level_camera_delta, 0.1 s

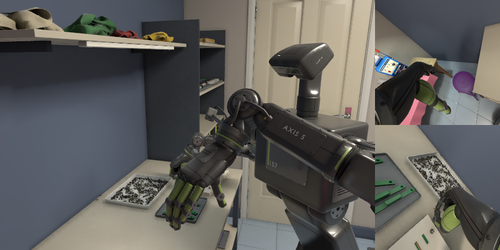R -48 605 1313, 5 100 0, -100 5 -1, 0, tips 18 39 107, 19 53 108, 6 44 66, -10 42 58, -22 41 53. L 17 300 512, 0 100 0, 88 0 48, 96, tips 15 12 123, 21 -106 124, 4 -106 125, -13 -107 122, -28 -104 102. Base. Camera 662, 0 24 97, 100 1 0

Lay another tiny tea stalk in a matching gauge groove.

R539500497500518498500t500504498i501496498m500500500r500500500l500500500 L500500500500500500500 B500500500
